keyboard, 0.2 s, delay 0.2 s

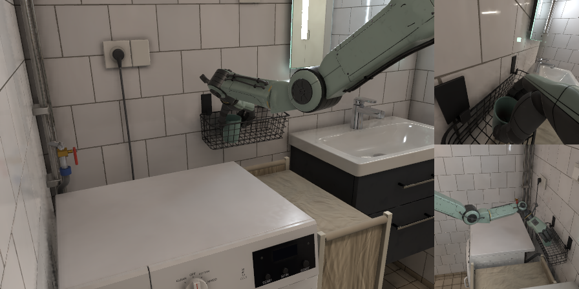R 43 346 1287, -24 85 47, 80 -10 59, 61, tips 21 15 149, 27 95 150, 5 95 150, -16 89 146. Camera 474, -1 32 95, 100 3 0

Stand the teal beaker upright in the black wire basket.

> r1 z7 thumb 0 -4 0 index 0 6 0 middle 0 5 0 ring 0 5 0
